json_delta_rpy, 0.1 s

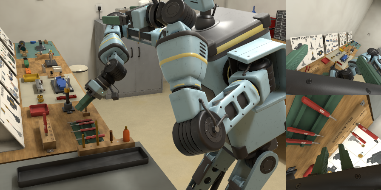R 504 -235 97, 73 0 -68, 44 76 48, 24. L 415 66 494, 50 -86 -7, -85 -51 15, 110. Base. Camera 710 1072 618, -32 -88 -34, -94 34 0

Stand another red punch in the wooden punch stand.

{"right": {"position": {"x": -8.9, "y": -4.4, "z": -2.4}, "rotation": {"roll": -7.0, "pitch": 1.1, "yaw": 7.0}}}
